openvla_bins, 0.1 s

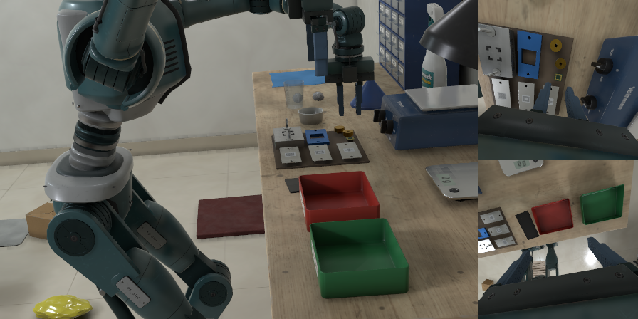R 134 -170 1175, 8 94 34, 0 34 -94, 110. L 261 -117 1610, 8 93 35, 99 -4 -10, 29. Base. Camera 549, -8 -94 -34

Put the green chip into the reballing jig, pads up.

128 128 128 128 128 128 255 128 134 130 128 123 126 66 128 128 128
